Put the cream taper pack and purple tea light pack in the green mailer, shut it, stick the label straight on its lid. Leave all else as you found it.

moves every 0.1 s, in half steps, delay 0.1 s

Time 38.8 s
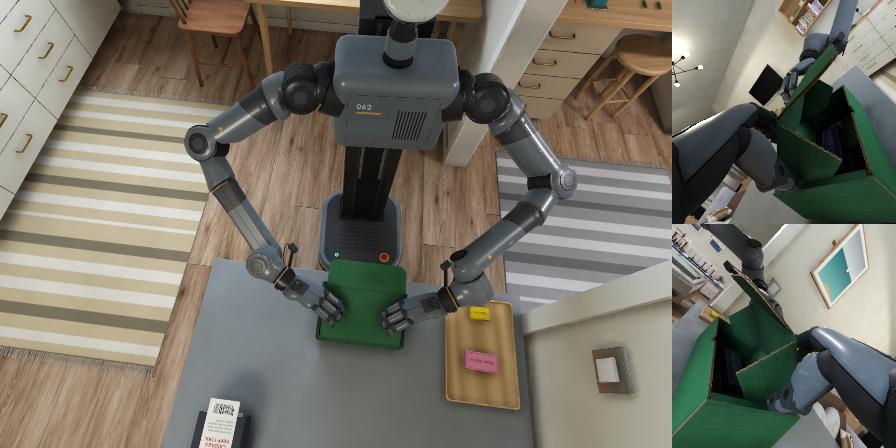C565 R499739298547578459567438460055t517513624i527588624m506582624r485579621e418691399 L543739292456586474585549520059t517491624i527415625m506416625r484420621e644696371

R498510499 L536462494501502498500t500501500i500499500m500499500r500499500
L546448518512506492500t500505500i500496500m500495500r499492500
Rt499497500i500498500 L546444546522512488500r499490500
L538450564527516484500i500497500m500496500e536436511
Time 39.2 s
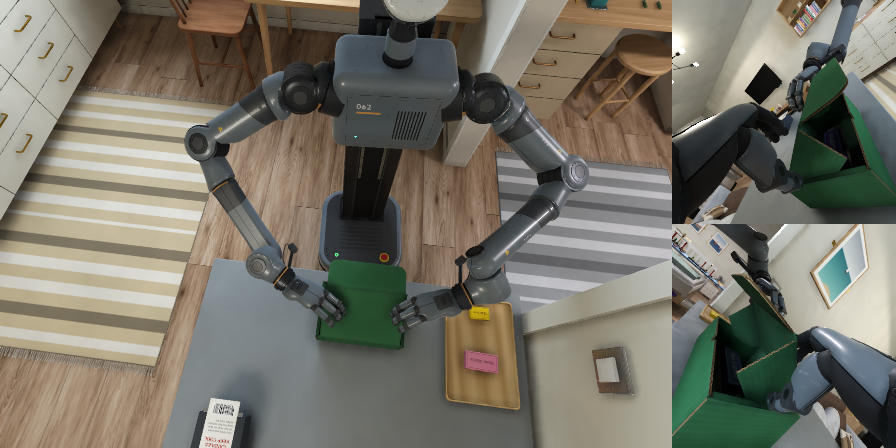C565 R499740298547578459567438460055t517514624i527588624m506583624r485579621e418691399 L552729296460590483588543520065t517494624i527412625m506412625r484414621e650687373

L532454572529516484500
L531456575530516481500
L529458575530518481500
L522462573533518483500
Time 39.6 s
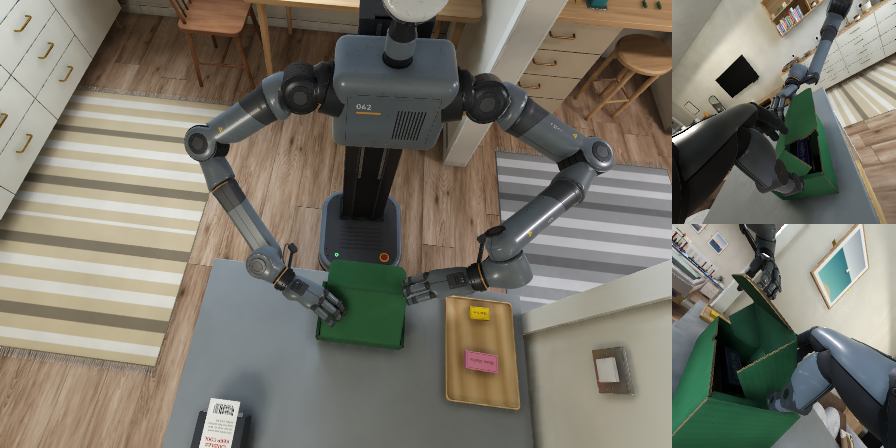C565 R499740298547578459568438460055t518514623i527589624m506583624r485579621e418691399 L560719313471596507595527516068t517496624i527411625m506411625r484410621e656675376

L511466570533518483500
L486476562531516483500
L459488555531516483500
L431502544531518483500
